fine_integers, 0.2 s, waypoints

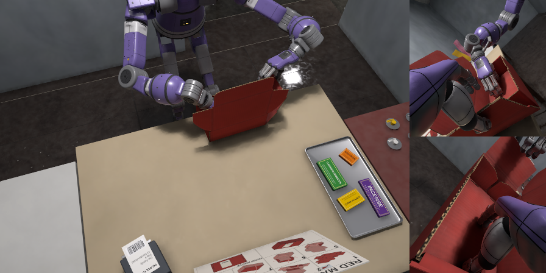R 556 15 817, 18 1 -98, 2 100 1, 75, tips 14 2 124, 18 92 125, 4 91 125, -13 92 122. L 517 220 942, 29 -35 -89, -11 91 -39, 59, tips 14 -11 124, 21 -84 125, 4 -85 125, -12 -84 122. Base. Camera 1242 -225 1889, -50 12 -86, 27 96 -2
55603,1505,81658,256,29586,117,7522,1369,158,12368,1816,9231,12460,429,9129,12502,-1269,9247,12159,51712,22016,94204,-2439,28116,-5546,5855,1449,-1069,12444,2086,-8388,12544,399,-8460,12516,-1222,-8450,12184,0,0,0

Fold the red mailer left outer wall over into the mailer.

55478,1359,80453,132,29708,6,7300,1453,296,12396,2083,9127,12514,431,9081,12479,-1263,9175,12150,51233,27702,94084,-2268,28083,-5553,5811,1549,-1065,12444,2080,-8446,12607,405,-8430,12583,-1220,-8462,12186,8,-1,0
